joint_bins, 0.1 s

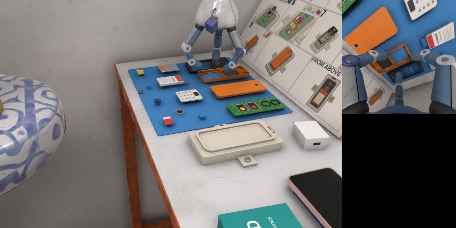R joints -8 40 3 90 -2 51 -104, 566 86 36, -1 0 -100, -43 90 1, 56, tips 0 -36 138, 31 18 137, -31 18 137. Torso joints 452. Camera 228 -538 337, 30 80 -52, 93 -36 -1

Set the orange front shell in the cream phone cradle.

128 129 128 129 128 127 128 102 128 128 128 128 128 128 128 128 128 128
